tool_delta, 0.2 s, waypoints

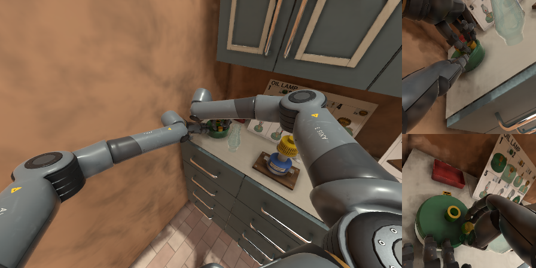R 102 460 588, 2 100 3, 95 -3 30, 35, tips 16 21 123, 26 73 125, 6 73 124, -13 40 64. L -26 505 536, 6 99 9, -62 11 -77, 30, tips 58 -103 74, 34 -145 95, 6 -154 100, -22 -144 97. Base. Head -16 41. Camera 530, 0 66 75, 100 0 0

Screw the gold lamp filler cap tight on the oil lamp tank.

R502501502500499501494t501505500i500496500m500496500r500500503 L499503511493501499485t500500500i500501501m499512512r500500499 B500500500
